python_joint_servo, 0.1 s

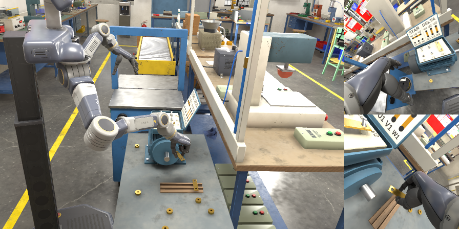R joints 76 64 -106 95 41 -44 35, 505 -312 895, 3 0 -100, 100 5 3, 8, tips 15 30 124, 16 61 126, 7 44 68, -10 41 61, -21 40 55. L joints -88 81 51 130 -85 -96 -36, 351 88 1182, 0 0 -100, -100 0 0, 96, tips 15 12 123, 21 -106 124, 4 -106 125, -13 -107 122, -28 -104 102. Torso joints 661. Base. Camera 10 -1350 1631, 36 83 -42, 93 -37 5
right.servo_j([1.319, 1.119, -1.857, 1.662, 0.710, -0.762, 0.603])
right.gripper.move(0.008)
right.move_thumb(0.015, 0.030, 0.124)
right.move_index(0.016, 0.061, 0.126)
right.move_middle(0.007, 0.044, 0.068)
right.move_ring(-0.010, 0.041, 0.061)
right.move_little(-0.021, 0.040, 0.055)
left.servo_j([-1.544, 1.420, 0.891, 2.269, -1.484, -1.679, -0.622])
left.gripper.move(0.096)
left.move_thumb(0.015, 0.012, 0.123)
left.move_index(0.021, -0.106, 0.124)
left.move_middle(0.004, -0.106, 0.125)
left.move_ring(-0.013, -0.107, 0.122)
left.move_little(-0.028, -0.104, 0.102)
torso.move(0.661)
base.move(0.000, 0.000, 0.000)

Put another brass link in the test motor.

right.servo_j([1.267, 1.273, -1.831, 1.727, 0.962, -0.738, 0.431])
right.gripper.move(0.000)
right.move_thumb(0.015, 0.036, 0.123)
right.move_index(0.016, 0.056, 0.124)
right.move_little(-0.021, 0.040, 0.056)
left.servo_j([-1.543, 1.423, 0.888, 2.268, -1.487, -1.681, -0.623])
torso.move(0.660)
